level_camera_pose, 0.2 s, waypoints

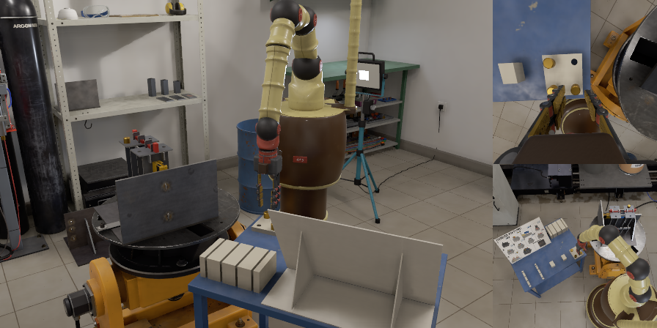R 68 701 1514, 0 100 0, -89 0 45, 42. Base. Camera 1439, 0 34 94, 100 1 0
R517675628500600500411500545042 B500500500

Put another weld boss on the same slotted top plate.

B499500500
